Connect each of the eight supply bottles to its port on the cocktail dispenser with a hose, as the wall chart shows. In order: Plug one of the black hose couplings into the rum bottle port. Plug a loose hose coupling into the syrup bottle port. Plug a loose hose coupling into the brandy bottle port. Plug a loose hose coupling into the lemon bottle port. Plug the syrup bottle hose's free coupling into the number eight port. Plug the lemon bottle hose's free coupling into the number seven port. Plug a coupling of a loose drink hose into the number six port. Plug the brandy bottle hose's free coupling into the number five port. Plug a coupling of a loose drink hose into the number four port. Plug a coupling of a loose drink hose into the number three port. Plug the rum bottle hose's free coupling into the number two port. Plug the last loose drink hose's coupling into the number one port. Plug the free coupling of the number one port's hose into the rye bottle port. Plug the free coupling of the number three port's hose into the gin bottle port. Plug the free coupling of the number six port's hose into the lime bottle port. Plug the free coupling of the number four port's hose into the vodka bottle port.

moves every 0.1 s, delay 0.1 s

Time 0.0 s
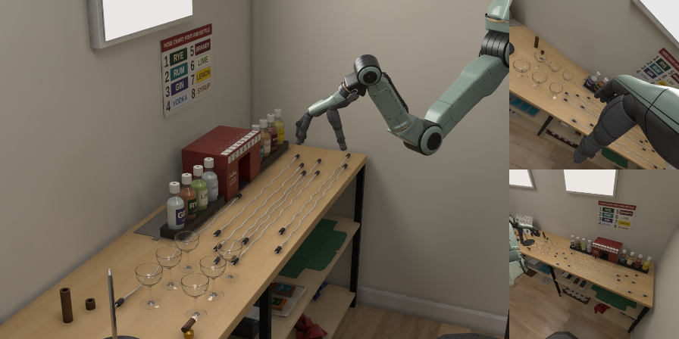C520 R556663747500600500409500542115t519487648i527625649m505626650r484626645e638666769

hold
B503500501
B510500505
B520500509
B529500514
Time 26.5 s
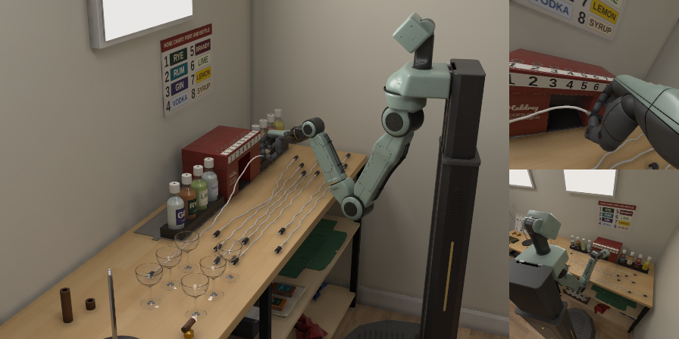C520 R518736916451587504452469582002t523541628i524570630m508554575r486552567e605763855

R505477530493505516500
R504478529493505516500
R503479529493505517500
R502480530492505517500
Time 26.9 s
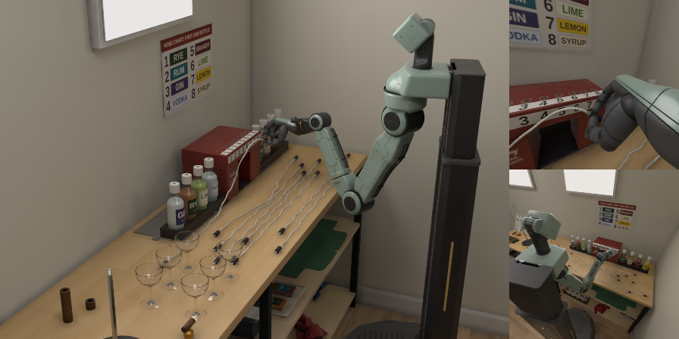C520 R519725929431573499466468588002t523541628i524570630m508554575r486552567e607762862

R502481530492505516500t500506498i501494497
R501483530493505516500t500507497i501493496
R499485530493505516500t501508497i502491496
R498486530493505516500t501509496i502490495
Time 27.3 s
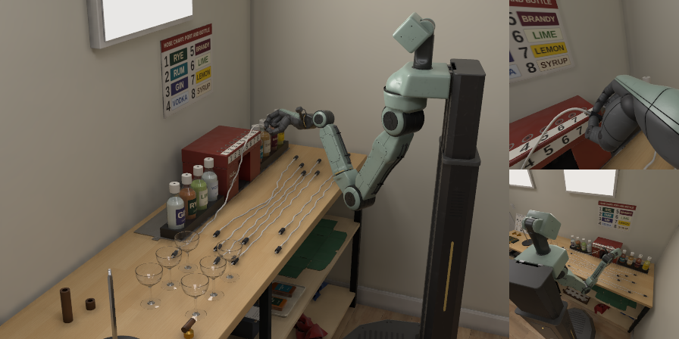C520 R519716942416554497479473594002t522541628i524570630m508554575r486552567e608760868

R496488531493505517500t501510495i502489494
R495491531492505517500t501511495
R493494529492505516500
R490496528492505516500
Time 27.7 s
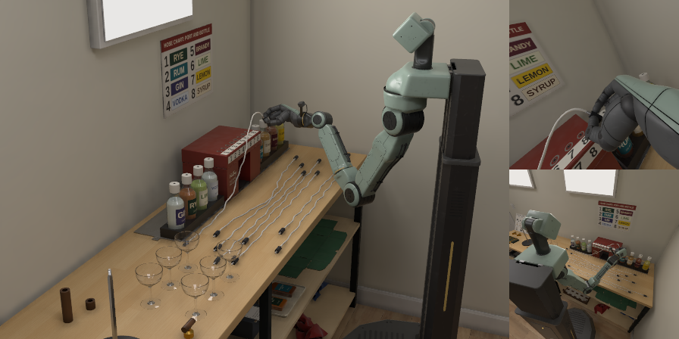C520 R517710956405531498491481598002t523541629i524569631m508554575r486552567e609758872

R488499527493504516500
R487502525493504516500
R486506521492505516500
R486509517493505515500
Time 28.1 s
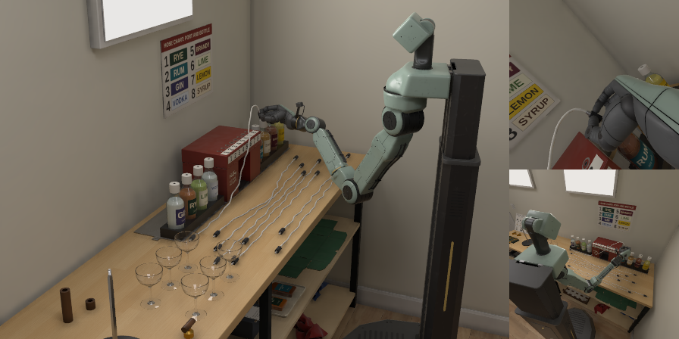C520 R511709969400504502501493600002t523541629i524569631m508554575r486552567e607756875

R488511510494504513500
R491511505495503510500
R496507502497502506500
hold
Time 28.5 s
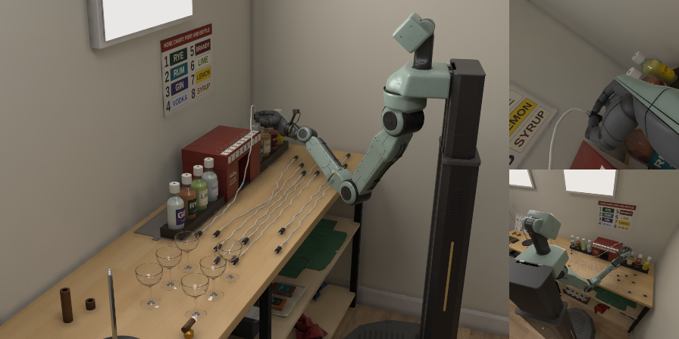C520 R507712973401489506506500600002t523541629i524569631m508554575r486552567e605757873

Rt501509496i502490494
R499500499t500505498i501494497
Rt500504498i501495497
hold
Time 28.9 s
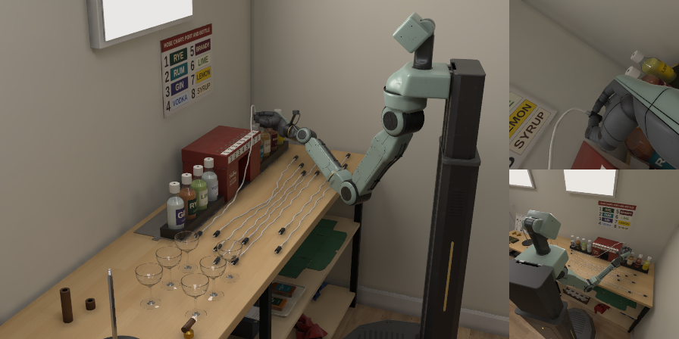C520 R507712973401489506506500600002t523541629i524569631m508554575r486552567e605757873

hold
hold
hold
R501504499500500502500
R501507499499500503500
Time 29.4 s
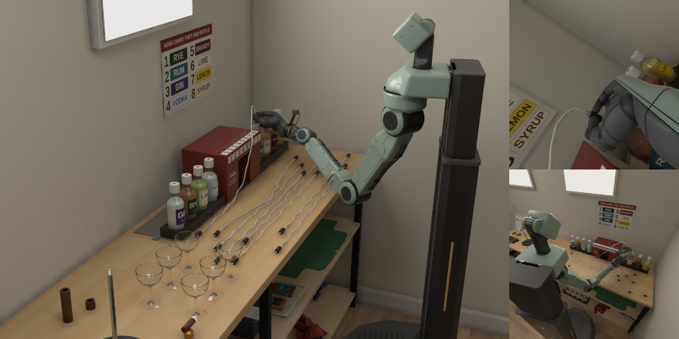C520 R507712973401489506506500600002t522541628i524569630m508554575r486552567e605757873

R501507499
R500506499
R500506500500500501500
R500505500
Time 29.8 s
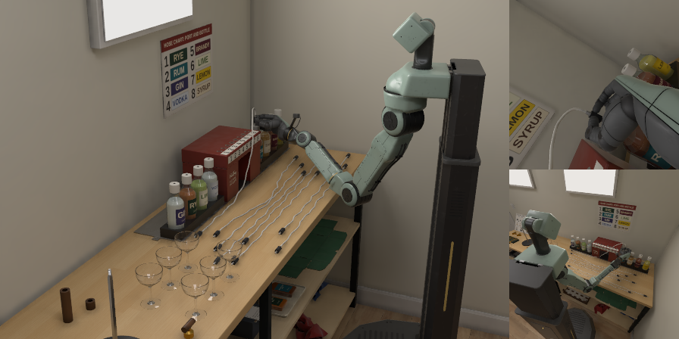C520 R507715972401486506506501600002t522541628i524570631m508554575r486552567e606758872

Rt501505498i501493496
R500502500t501507498
Rt501508497i502491495
Rt501509496i502490494
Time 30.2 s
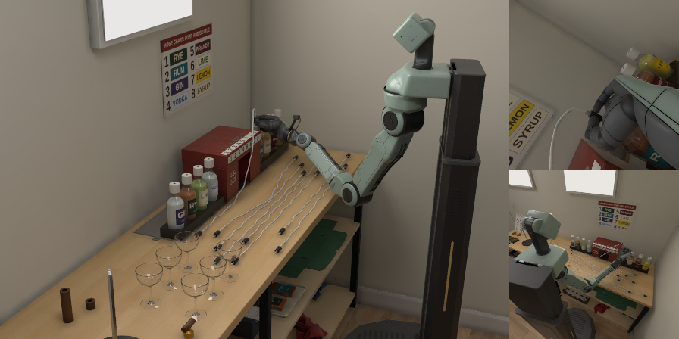C520 R507716972401485506506501600002t523541629i524569630m508554575r486552567e606758871

Rt500510496i502489494
R500502500t501513494i503486492m500500501r500500501
R500505499t502521489i504480487
R500508499t503523486i505478484
R499511500t502524486i504476483
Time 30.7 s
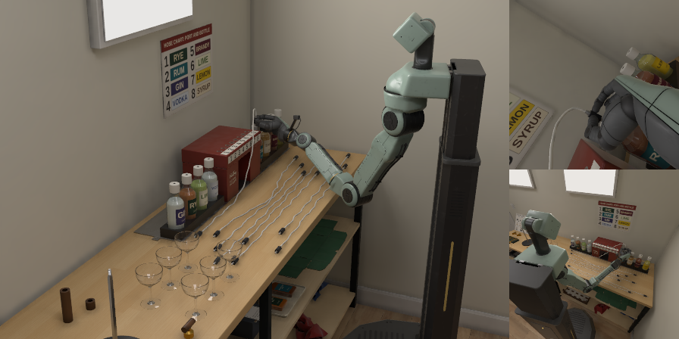C520 R507717972401485506506501600001t524541629i526569631m508554576r486552568e607758871

R499514500t502524486
R499516500
R499518500m500500499r500500499
R499516500t502525484i505477484
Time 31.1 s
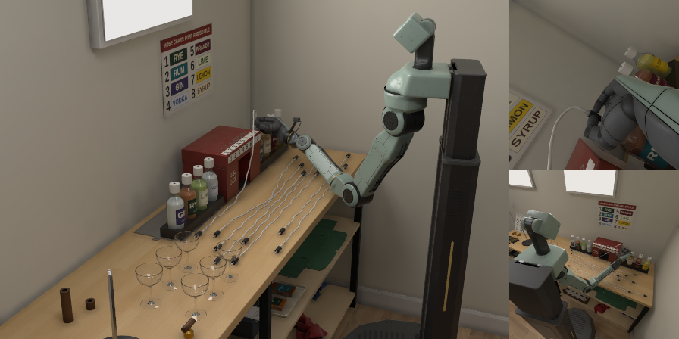C520 R507719972401485506506500600001t524542629i524569631m508554576r486552568e607758871

R499516500
hold
hold
R499514500
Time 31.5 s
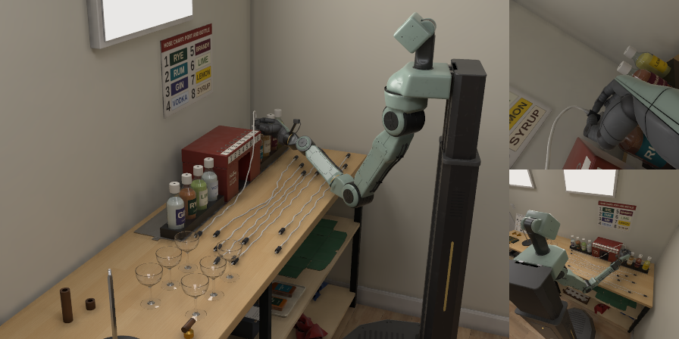C520 R507720972401485506507500600001t526542629i525569631m508554575r486552567e607758871

hold
R499513500
R499509500
R499504500
R499500500
R499498500t500519489i503481489
